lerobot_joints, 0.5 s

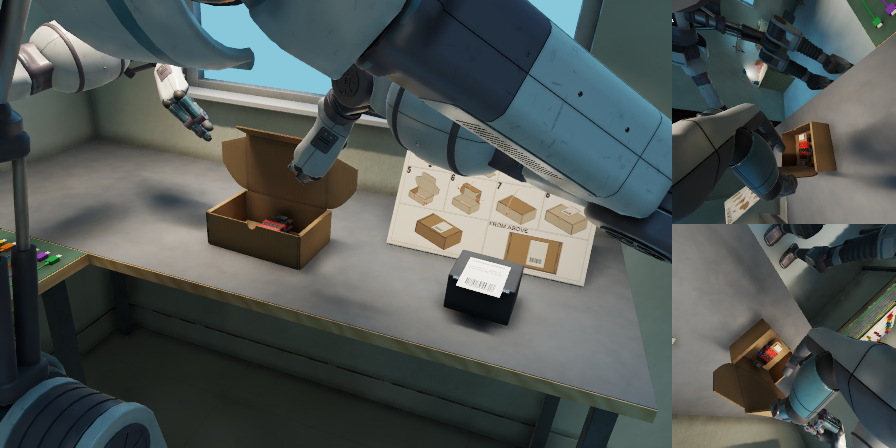R joints 45 54 -57 125 60 -55 -123, 569 -84 237, 82 44 -38, -55 39 -74, 28, tips 22 25 153, 22 91 154, 9 54 93. L joints 50 37 -34 78 101 -100 -137, 672 213 221, 29 -54 -79, 89 46 1, 27, tips 21 -25 153, 22 -91 155, 8 -54 93. Torso joints 567. Base. Camera -349 -413 575, 86 26 -44, 31 -95 5
{"right_j1.pos": 44.8, "right_j2.pos": 53.7, "right_j3.pos": -56.7, "right_j4.pos": 125.5, "right_j5.pos": 60.1, "right_j6.pos": -54.5, "right_j7.pos": -123.2, "right_grip.pos": 23, "right_thumb_x.pos": 21.6, "right_thumb_y.pos": 24.6, "right_thumb_z.pos": 153.3, "right_index_x.pos": 22.1, "right_index_y.pos": 90.8, "right_index_z.pos": 154.5, "right_middle_x.pos": 8.9, "right_middle_y.pos": 54.5, "right_middle_z.pos": 92.8, "left_j1.pos": 50.2, "left_j2.pos": 37.3, "left_j3.pos": -34.4, "left_j4.pos": 78.1, "left_j5.pos": 101.2, "left_j6.pos": -100.3, "left_j7.pos": -137.0, "left_grip.pos": 23, "left_thumb_x.pos": 21.5, "left_thumb_y.pos": -25.1, "left_thumb_z.pos": 153.1, "left_index_x.pos": 22.0, "left_index_y.pos": -91.0, "left_index_z.pos": 154.8, "left_middle_x.pos": 8.4, "left_middle_y.pos": -54.4, "left_middle_z.pos": 93.0, "t1.pos": 567.1, "forward.pos": 0.0, "left.pos": 0.0, "turn_left.pos": 0.0}

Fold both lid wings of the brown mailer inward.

{"right_j1.pos": 49.0, "right_j2.pos": 53.2, "right_j3.pos": -54.2, "right_j4.pos": 113.9, "right_j5.pos": 86.4, "right_j6.pos": -60.8, "right_j7.pos": -127.7, "right_grip.pos": 23, "right_thumb_x.pos": 21.5, "right_thumb_y.pos": 25.7, "right_thumb_z.pos": 153.3, "right_index_x.pos": 22.1, "right_index_y.pos": 90.8, "right_index_z.pos": 154.4, "right_middle_x.pos": 8.9, "right_middle_y.pos": 54.5, "right_middle_z.pos": 92.9, "left_j1.pos": 50.2, "left_j2.pos": 37.3, "left_j3.pos": -34.4, "left_j4.pos": 78.0, "left_j5.pos": 101.2, "left_j6.pos": -100.3, "left_j7.pos": -137.0, "left_grip.pos": 23, "left_thumb_x.pos": 21.4, "left_thumb_y.pos": -25.4, "left_thumb_z.pos": 153.0, "left_index_x.pos": 21.7, "left_index_y.pos": -91.0, "left_index_z.pos": 154.7, "left_middle_x.pos": 8.0, "left_middle_y.pos": -54.7, "left_middle_z.pos": 92.5, "t1.pos": 567.2, "forward.pos": -0.1, "left.pos": 0.0, "turn_left.pos": 0.0}
